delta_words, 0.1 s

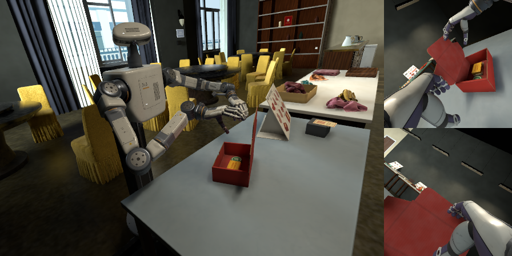R 165 348 807, 67 69 -25, 65 -72 -24, 91, tips 15 -6 124, 21 100 125, 4 100 125, -12 101 122, -28 100 105. L 233 425 1064, 10 94 -34, -24 35 91, 62, tips 15 -8 125, 21 -85 125, 4 -85 125, -13 -86 122, -28 -88 109. Base. Camera 597, -3 40 92, 100 8 0

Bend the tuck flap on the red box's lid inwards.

R right 7 up 22 tipnear 3 tipright 9 open 1t500500500i500501500m500500500r500500500l500501500 L right 0 close 1t500500500i500501500l500500500 B500500500
